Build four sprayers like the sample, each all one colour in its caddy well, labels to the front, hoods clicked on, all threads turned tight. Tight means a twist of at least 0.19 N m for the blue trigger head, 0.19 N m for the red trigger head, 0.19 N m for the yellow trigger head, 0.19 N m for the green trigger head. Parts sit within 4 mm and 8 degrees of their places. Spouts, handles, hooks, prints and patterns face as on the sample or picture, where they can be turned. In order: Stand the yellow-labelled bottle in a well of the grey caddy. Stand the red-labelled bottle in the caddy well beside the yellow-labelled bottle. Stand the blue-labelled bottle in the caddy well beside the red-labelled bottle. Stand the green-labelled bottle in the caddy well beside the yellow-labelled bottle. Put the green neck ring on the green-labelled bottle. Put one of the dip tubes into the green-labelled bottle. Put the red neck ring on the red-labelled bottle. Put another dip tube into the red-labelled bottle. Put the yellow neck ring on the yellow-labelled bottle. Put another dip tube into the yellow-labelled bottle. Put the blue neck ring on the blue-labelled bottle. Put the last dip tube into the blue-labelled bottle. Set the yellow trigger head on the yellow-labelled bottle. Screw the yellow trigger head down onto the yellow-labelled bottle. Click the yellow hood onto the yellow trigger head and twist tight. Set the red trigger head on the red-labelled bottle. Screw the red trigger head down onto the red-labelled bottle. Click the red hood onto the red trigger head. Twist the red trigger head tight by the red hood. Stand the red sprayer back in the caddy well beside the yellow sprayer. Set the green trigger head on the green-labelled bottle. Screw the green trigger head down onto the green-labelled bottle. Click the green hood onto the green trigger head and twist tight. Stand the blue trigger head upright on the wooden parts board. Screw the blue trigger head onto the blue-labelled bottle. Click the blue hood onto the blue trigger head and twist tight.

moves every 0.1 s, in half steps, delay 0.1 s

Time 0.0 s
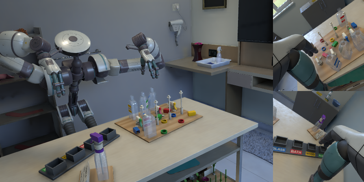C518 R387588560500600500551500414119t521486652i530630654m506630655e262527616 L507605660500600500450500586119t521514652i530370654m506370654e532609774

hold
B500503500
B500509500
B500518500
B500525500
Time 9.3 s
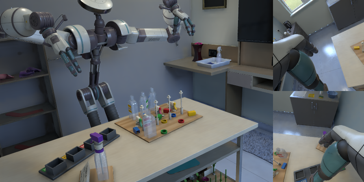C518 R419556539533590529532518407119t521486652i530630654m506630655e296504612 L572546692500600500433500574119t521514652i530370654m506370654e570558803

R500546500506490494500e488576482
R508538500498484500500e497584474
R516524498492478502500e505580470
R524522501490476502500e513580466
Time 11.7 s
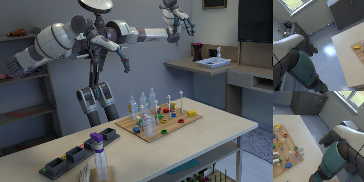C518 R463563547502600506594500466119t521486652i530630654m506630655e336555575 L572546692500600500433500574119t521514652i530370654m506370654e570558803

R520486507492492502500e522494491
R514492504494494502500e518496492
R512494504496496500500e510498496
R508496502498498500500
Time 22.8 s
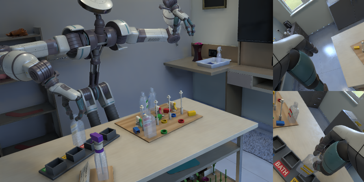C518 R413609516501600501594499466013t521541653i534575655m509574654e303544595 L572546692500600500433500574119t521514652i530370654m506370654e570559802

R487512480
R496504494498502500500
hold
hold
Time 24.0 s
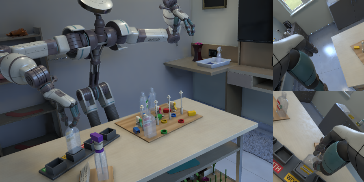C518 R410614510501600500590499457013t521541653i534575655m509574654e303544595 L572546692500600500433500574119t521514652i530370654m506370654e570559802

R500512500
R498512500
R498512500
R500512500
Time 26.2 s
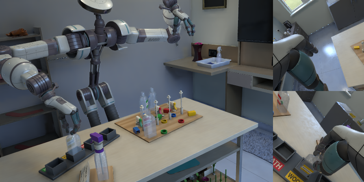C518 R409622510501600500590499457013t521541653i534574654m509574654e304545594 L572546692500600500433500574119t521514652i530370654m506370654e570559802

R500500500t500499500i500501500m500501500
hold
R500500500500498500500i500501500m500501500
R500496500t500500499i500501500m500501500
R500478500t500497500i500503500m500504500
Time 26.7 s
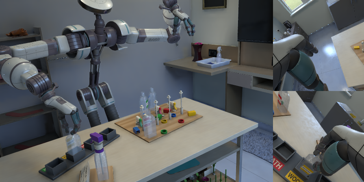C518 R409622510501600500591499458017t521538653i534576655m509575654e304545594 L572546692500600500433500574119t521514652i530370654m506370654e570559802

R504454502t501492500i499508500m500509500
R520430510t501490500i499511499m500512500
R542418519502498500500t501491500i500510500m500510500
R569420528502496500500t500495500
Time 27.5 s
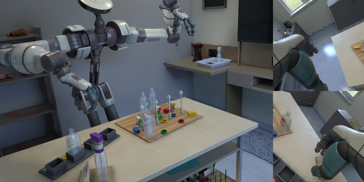C518 R432599519501600500592499461043t521527653i533589654m509590654e310541589 L572546692500600500433500574119t521514652i530370654m506370654e570559802

R623496551500496500500
R623510551500494500500
R623516549500494498500e581476458
R623520549500496498500e587474460
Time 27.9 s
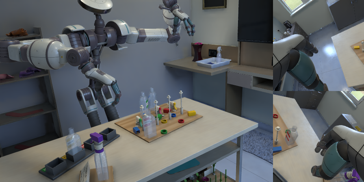C518 R457599530501600500593500464043t521527653i533589654m509590654e325535580 L572546692500600500433500574119t521514652i530370654m506370654e570559802

R621526549500496498500e597482460
R619532549500494500500e597488464
R615538547e601492469
R605540543500496498500e597496474
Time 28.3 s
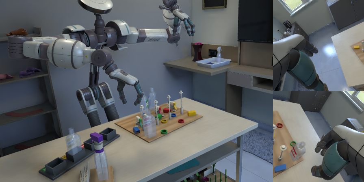C518 R482605540500600501594500467043t521526653i533589654m509590654e345531572 L572546692500600500433500574119t521514652i530370654m506370654e570559802

R591544536500496498500
R565542526
R542532517498498498500
R518520508
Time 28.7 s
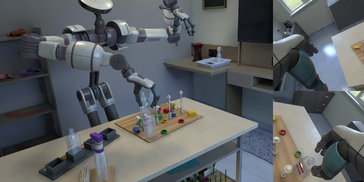C518 R500613547500600501595500469043t521526653i533589654m509590654e364531567 L572546692500600500433500574119t521514652i530370654m506370654e570559802

hold
hold
hold
R498516500t500502500i500499500m500499500
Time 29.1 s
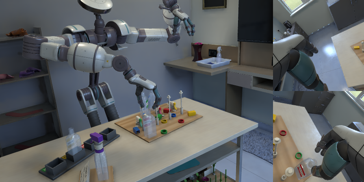C518 R501615548501600500595499469043t521526653i533589654m509590654e366532567 L572546692500600500433500574119t521514652i530370654m506370654e570559802

R498530500t500505500i500496500m500496500
R496538500e504510498
R496532500t500504500i500496500m500496500e506508498
R498524502t500503500i500496500m500496500e506508498
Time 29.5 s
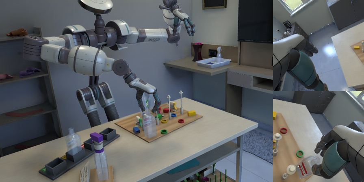C518 R501621548501600500595499469035t521531653i533586654m509586654e366534566 L572546692500600500433500574119t521514652i530370654m506370654e570559802

R500512500t500503500i500496500m500496500e502504500
Rt500503500i500496500m500496500
Rt500503500i500496500m500496500
Rt500503500i500496500m500496500
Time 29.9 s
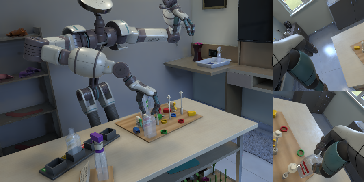C518 R500623548501600500595499469026t522534653i533581654m509581654e367535566 L572546692500600500433500574119t521514652i530370654m506370654e570559802

Rt500503500i500496500m500496500
R500500500t500504500i500496500m500496500
Rt500504500i500496500m500496500
Rt500499500i500496500m500496500
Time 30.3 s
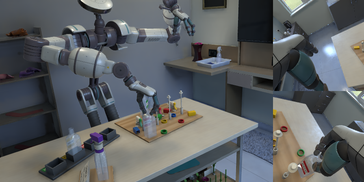C518 R500623548501600500595499469018t522538653i533576655m509576654e367535566 L572546692500600500433500574119t521514652i530370654m506370654e570559802

Rt500501500i500499500m500501500
R498498500t500507498i500498499m500499499
R480488495500498500500t501513497i499497499m500497499
R456474491500494500500t501515496i499494498m500494498
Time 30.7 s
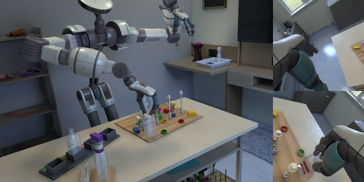C518 R500623548501600500595499470017t521538653i534575655m509575654e367535566 L572546692500600500433500574119t522514652i530370654m506370654e570559802

R424464484500490500500t501513497i499493498
R400462479500488500500i499492497m499493497
R381464475502486500500e393504529
R373468473502482500500e387506537
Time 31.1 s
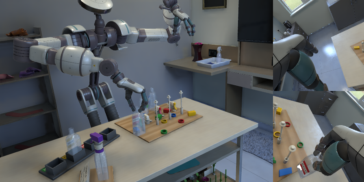C518 R483616544501600500597499476015t521540653i534575654m509574654e352535569 L572546692500600500433500574119t521514652i530370654m506370654e570559803

R369472471502482500500t502513496i499493498m500494498e387514543
R367474471502482502500e397518545
R365480473502482502500e405520548
R369482473502482502500e415518548
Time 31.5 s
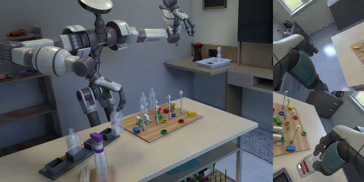C518 R456610539501600500599499489014t522540653i534575654m509574654e329538578 L572546692500600500433500574119t521514652i530370654m506370654e570559802

R375496473502482502500e429518544
R389502475500484502500
R416514480500490502500
R446524489502494502500
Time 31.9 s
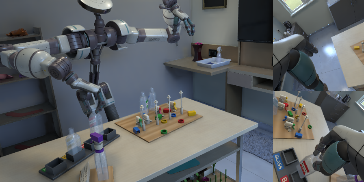C518 R431609533502600499600498501014t522540653i534575654m509574654e312541588 L572546692500600500433500574119t521514652i530370654m506370654e570559803

R474516493502496502500
hold
R500500498
hold
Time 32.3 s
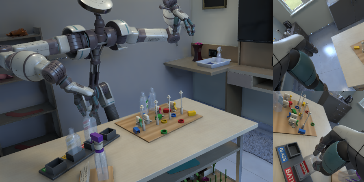C518 R426612532501600500600499503014t522540653i534575654m509574654e309543590 L572546692500600500433500574119t521514652i530370654m506370654e570559802

hold
R502504498
R504508496
R504510496
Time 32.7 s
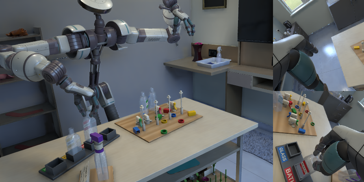C518 R427612532501600500600499503014t522540653i534575654m509574654e309543590 L572546692500600500433500574119t521514652i530370654m506370654e570559802

R502510498
R500512500
R500512500
R498510500
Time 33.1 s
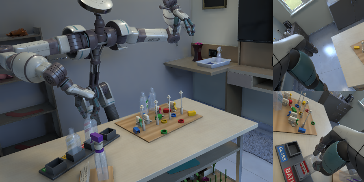C518 R427615532501600500600499503014t522540653i534575654m509574654e310543589 L572546692500600500433500574119t521514652i530370654m506370654e570559802

R498510500
R498512502
R498512502
R498512502
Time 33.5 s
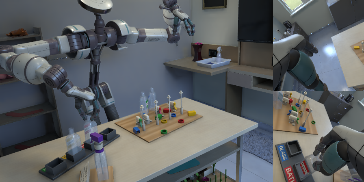C518 R427617532501600500600499503014t522540653i534575654m509574654e310543589 L572546692500600500433500574119t521514652i530370654m506370654e570559802

R498512500
R498512500
R498510500
R498510502
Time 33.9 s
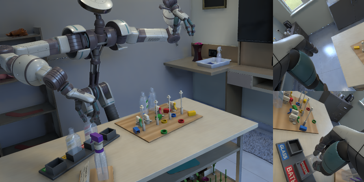C518 R426620532501600500600499503014t522540653i534575654m509574654e310544589 L572546692500600500433500574119t521514652i530370654m506370654e570559802

R496510502
R496512502
R498512500
R500512500
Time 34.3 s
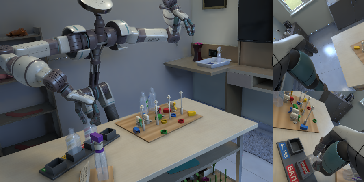C518 R426622532501600500600499503014t522540653i534575654m509574654e310544589 L572546692500600500433500574119t521514652i530370654m506370654e570559802

hold
R500500500
hold
hold
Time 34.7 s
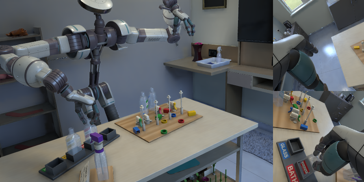C518 R426622532501600500600499503014t522540653i534575654m509574654e310544589 L572546692500600500433500574119t521514652i530370654m506370654e570559802

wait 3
Rt501510497i498494498m500496498
Rt500504499i499498499m500498499
Rt500499500i501500500m500501500
R500500502i501501500
R500500502500498500500i500501500m500501500
R500496500t500499500i500501500m500501500
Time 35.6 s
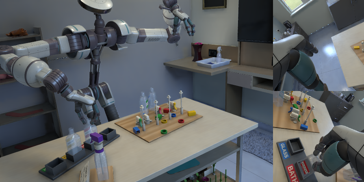C518 R426622532501600500600499503018t522538653i535576654m509575654e310544589 L572546692500600500433500574119t521514652i530370654m506370654e570559802

R500476498t500498500i500503500m500503500
R498452498t500493500i500508500m500508500
R502444502t500491500i499510500m500511500
R508452512500498500500t500491500i499509500m500510500
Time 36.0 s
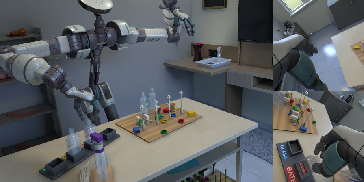C518 R426616532501600500600499504028t521533653i534582654m509581654e309544590 L572546692500600500433500574119t521514652i530370654m506370654e570559802

R525472531500496500500t500495500
R543490553500492500500
R564502576500488500500i500501500
R578502592500488500500
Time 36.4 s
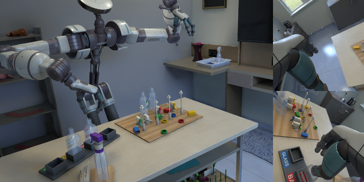C518 R432611540501600500600499508042t521527653i533589654m509589654e310543590 L572546692500600500433500574119t521514652i530370654m506370654e570559802

R583502602502486500500e535488475
R583502604502486500500e543486471
R583498602500486498500e549486469
R581502604500486500500e553490467
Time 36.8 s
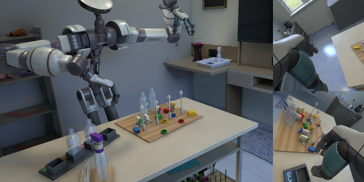C518 R449611561500600500598500518042t521527653i533589654m509589654e317541585 L572546692500600500433500574119t521514652i530370654m506370654e570559802

R581500602500484498500e561488466
R583502602502484498500e569488464
R583502604502486498500e583488462
R583502604502486500500e589486462
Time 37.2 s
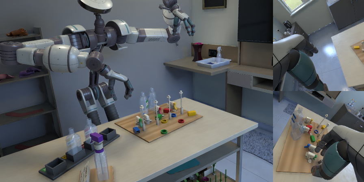C518 R467611583501600500596499528042t521527653i533589654m509589654e330539577 L572546692500600500433500574119t521514652i530370654m506370654e570559802

R583504604500486500500e597488462
R585498602500486498500e601484467
R581506606502484498500e609488471
R583500602500484498500e617486477
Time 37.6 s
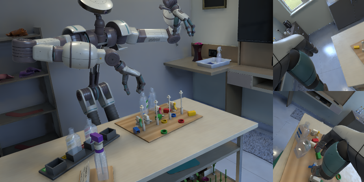C518 R484612605500600500592500538042t521527653i533589654m509589654e350536570 L572546692500600501433499574119t522514652i530370654m506370654e571559802

R583506604500486498500e623490481
R581506602500486498500e628494489
R576508594502486500500e616496493
R568506582502488498500e606498501
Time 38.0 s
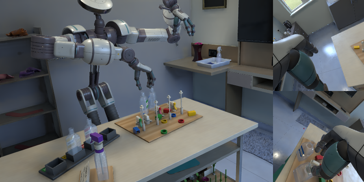C518 R501613626500600500588500548042t521527653i533589654m509589654e377533566 L572546692500600501433499574119t522514652i530370654m506370654e570559802

R550510563500492498500
R535508545500494498500
R517504522
hold
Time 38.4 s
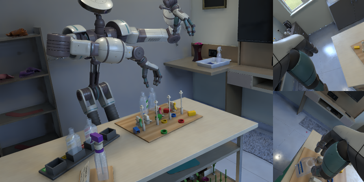C518 R511615638500600500585500553042t521527653i533589654m509589654e395533566 L572546692500600500433500574119t522514652i530370654m506370654e570559802

R498500500
R498500500
R500502500t500502500i500499500m500499500
R498516500t500505500i500495500m500496500
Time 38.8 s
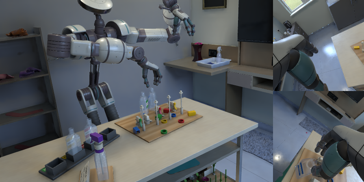C518 R511615639500600501585499553042t521527653i533589654m509589654e396533566 L572546692500600500433500574119t521514652i530370654m506370654e570559802

R496530502
R494536502t500504500i500495500m500496500
R496532500t500504500i500495500m500496500e502512500
R498524500i500495500m500496500e502506500
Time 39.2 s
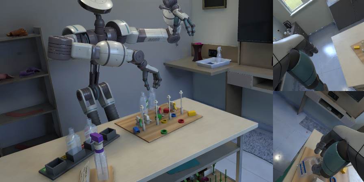C518 R511620639500600501585499553032t522532653i533583655m509584654e396536566 L572546692500600500433500574119t521514652i530370654m506370654e570559802

R500514500t500504500i500495500m500496500
Rt500504500i500495500m500496500
Rt500504500i500495500m500496500
Rt500504500i500495500m500496500
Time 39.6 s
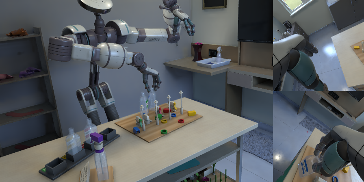C518 R511623639500600501585499553021t522537653i534577655m509579654e397538566 L572546692500600500433500574119t521514652i530370654m506370654e570559803

Rt500504500i500495500m500496500
Rt500499500i500500499m500496500
Ri500501499m500496500
Rt500505499i500497499m500500499
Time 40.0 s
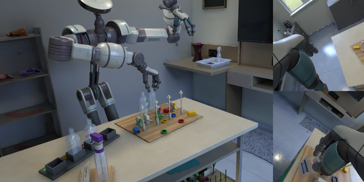C518 R510623639500600501585499553018t521537654i534574654m509575654e397537566 L572546692500600500433500574119t521514652i530370654m506370654e570559803

Rt501512497i499494499m500499499
Rt500509498
Rt501509498m500497499
Rt501509498i499494499m500496499
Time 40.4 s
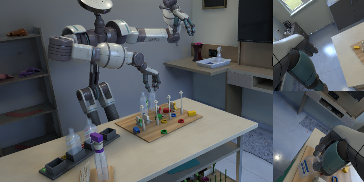C518 R510623639500600501585499553016t521539653i534574655m509576654e397537566 L572546692500600500433500574119t521514652i530370654m506370654e570559803

Rt501510497m500496498
Rt501511497
Ri499494498m500496498
Rt502511497
R500496500
R500474500t502512497i499493498
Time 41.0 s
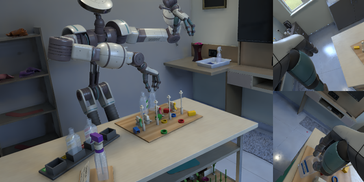C518 R510623639500600501585499553015t521539653i534573655m509575654e397537566 L572546692500600500433500574119t521514652i530370654m506370654e570559803

R500446500
R500414500t502513497m500495498e490452504
R500392502i498492497e484440504
R502376502t502514496m499494498e482438506
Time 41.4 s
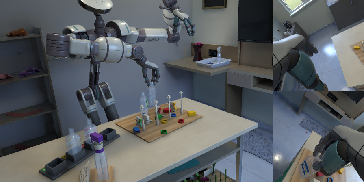C518 R510610639501600501585499553014t521540653i535573655m509575654e395532566 L572546692500600500433500574119t521514652i530370654m506370654e570559803

R500374498e482442508
R492384488500502500500e472450507
R481404476502504500500e458464505
R461430451502506500500e432482502
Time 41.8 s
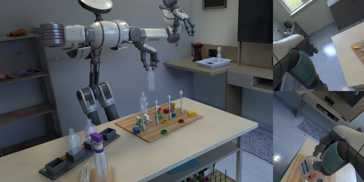C518 R509585638501600500585499552014t522540653i534573655m508575654e390520568 L572546692500600500433500574119t521514652i530370654m506370654e570559803

R442456427500508502500e408502500
R426480408500510500500e388516503
R418504400500510500500e382528507
R417524396500512502500e384538511
